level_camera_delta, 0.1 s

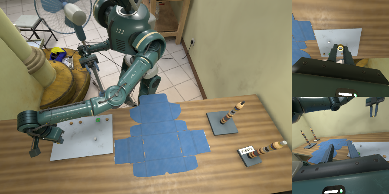R -313 724 660, 50 -1 -87, -87 -1 -50, 42. L -384 694 211, 0 100 0, -99 0 14, 20. Base. Camera 967, 1 84 54, 100 -1 0

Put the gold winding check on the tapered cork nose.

R501500500500500500500 L501499500500500500499 B472510539
